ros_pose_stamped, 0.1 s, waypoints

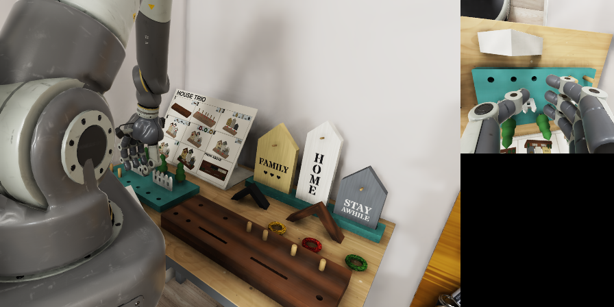R 349 475 100, -6 21 -98, -24 95 22, 25, tips 0 -25 176, 30 23 178, 0 23 178, -30 23 178. Base. Camera 41 -315 492, 60 71 -38, 78 -62 8
pose: {position: {x: 0.3491, y: 0.4747, z: 0.1001}, orientation: {x: 0.123, y: -0.986, z: -0.108, w: 0.015}}
gripper: {position: 0.0253}
thumb: {thumb_x: 0.0000, thumb_y: -0.0253, thumb_z: 0.1761}
index: {index_x: 0.0303, index_y: 0.0232, index_z: 0.1780}
middle: {middle_x: 0.0000, middle_y: 0.0233, middle_z: 0.1783}
ring: {ring_x: -0.0303, ring_y: 0.0232, ring_z: 0.1780}
base: {forward: 0.0000, left: 0.0000, turn_left: 0.000}

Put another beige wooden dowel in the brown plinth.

pose: {position: {x: 0.3430, y: 0.5015, z: 0.1009}, orientation: {x: 0.121, y: -0.986, z: -0.117, w: 0.012}}
gripper: {position: 0.0258}
thumb: {thumb_x: 0.0000, thumb_y: -0.0254, thumb_z: 0.1761}
index: {index_x: 0.0303, index_y: 0.0233, index_z: 0.1780}
middle: {middle_x: 0.0000, middle_y: 0.0239, middle_z: 0.1782}
ring: {ring_x: -0.0303, ring_y: 0.0233, ring_z: 0.1780}
base: {forward: -0.0001, left: 0.0000, turn_left: 0.000}
